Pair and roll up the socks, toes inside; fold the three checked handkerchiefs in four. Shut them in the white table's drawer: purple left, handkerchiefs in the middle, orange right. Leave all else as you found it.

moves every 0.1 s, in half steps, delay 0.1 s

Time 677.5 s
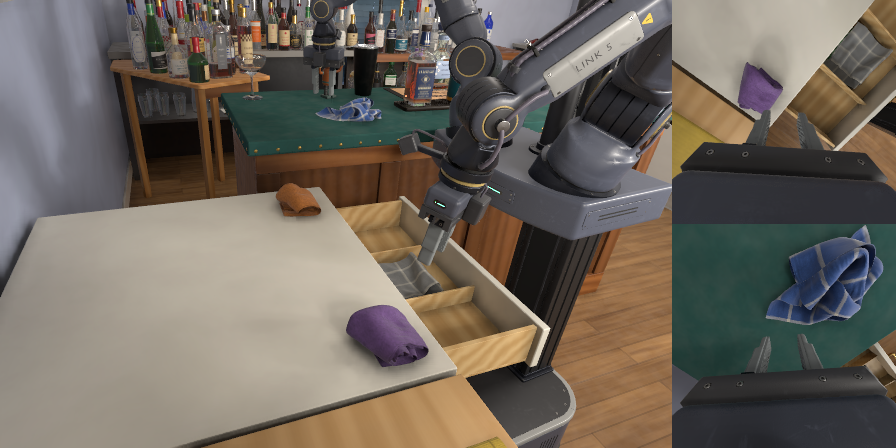C530 R495579585503600506593500463038e557474566 L541594391486598510560500580038e608483382

R505520532500534500500
R505516527500528500500
R504510519502520501500
R503504508
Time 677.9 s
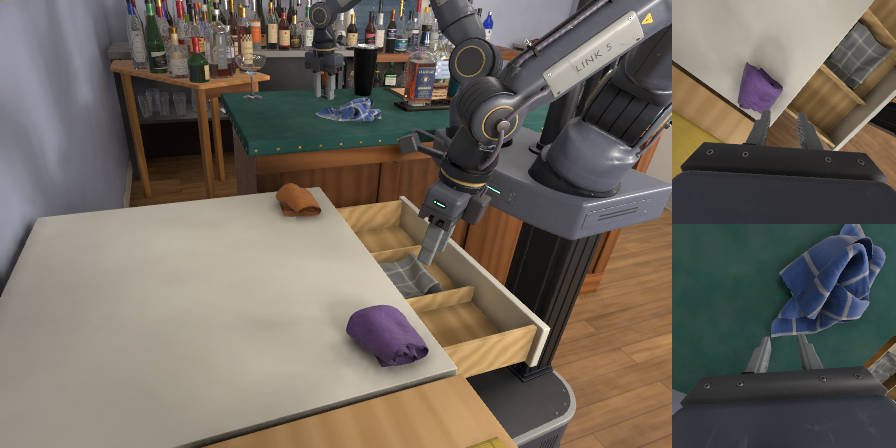C530 R496583592505600506582499443038e553477568 L541594391486598510560500580038e608483382

R502500501499504502500
hold
R502498501500500500500
hold
R503506499
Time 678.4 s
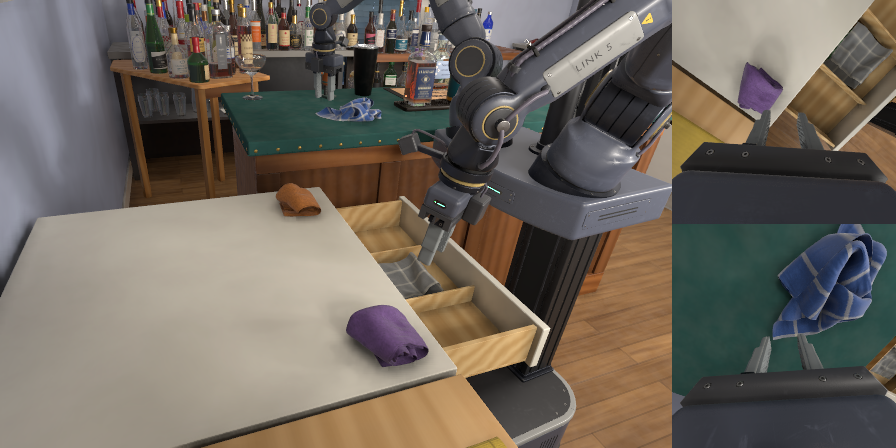C530 R496584592504600505580500440038e553478568 L541594391486598510560500580038e608483382

R503514497
R503522497
R503528497
R504530495e489512511
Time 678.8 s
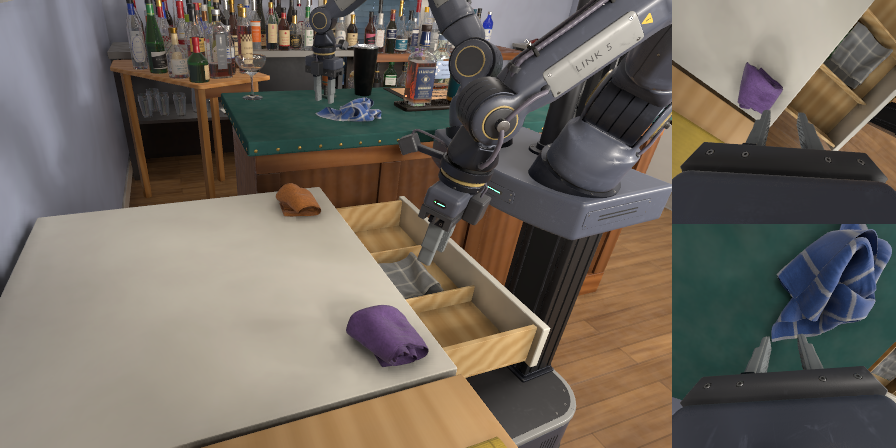C530 R496587592504600506580500440038e551479569 L541594391486598510560500580038e608483382

R504530495
R503524497
R503516499
R503506499
